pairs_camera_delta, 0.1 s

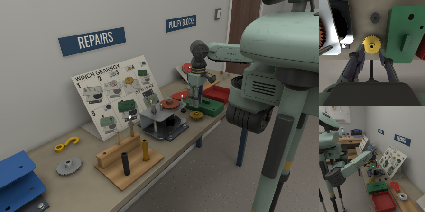R 179 -21 971, 5 88 47, 66 -39 65, 39. Base. Camera 536, -5 -88 -47

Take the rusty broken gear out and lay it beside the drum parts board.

position x=-9 y=-48 z=-28 rotation rx=-0.1 ry=+0.0 rz=-0.1 | base forward=+0 left=+0 turn_left=+0.0
